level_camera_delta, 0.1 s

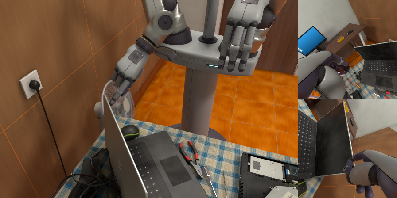R -103 456 658, -49 86 15, -41 -7 -91, 0, tips 36 86 104, 29 124 133, 6 28 83, -11 24 77. L 201 276 549, 0 100 0, 44 0 90, 106, tips 17 12 136, 28 -115 137, 5 -116 138, -18 -116 134. Camera 703, -1 60 80, 100 2 0

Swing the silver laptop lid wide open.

R468504483491514489500t500500500i500501499m500499500r500500500 L500500500500500500500
